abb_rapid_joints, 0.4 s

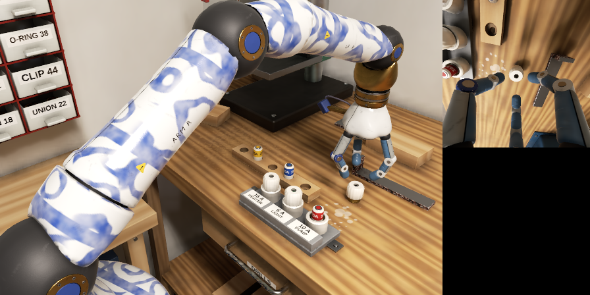R joints 15 52 -13 59 11 71 13, 620 -216 961, -1 0 -100, 77 -64 -1, 47, tips 0 -31 146, 27 15 146, -27 16 146. Torso joints 550. Base. Camera -102 -328 1445, 73 44 -53, 50 -87 -4
MoveAbsJ [14.6,52.2,-13.2,58.8,11.0,70.6,13.4], vmax, fine, tool0;
g_MoveTo 46.5;
Set_thumb [0.0,-31.1,146.3];
Set_index [27.3,15.5,146.4];
Set_middle [-26.9,15.8,146.4];
Set_torso [550.4];
Set_base [0.0,0.0,0.0];

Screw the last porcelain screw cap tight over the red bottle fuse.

MoveAbsJ [17.0,52.6,-8.5,59.9,7.6,68.2,-7.0], vmax, fine, tool0;
g_MoveTo 46.4;
Set_thumb [0.0,-31.2,146.3];
Set_index [27.9,14.7,146.6];
Set_middle [-27.0,15.8,146.4];
Set_base [0.1,0.0,0.0];
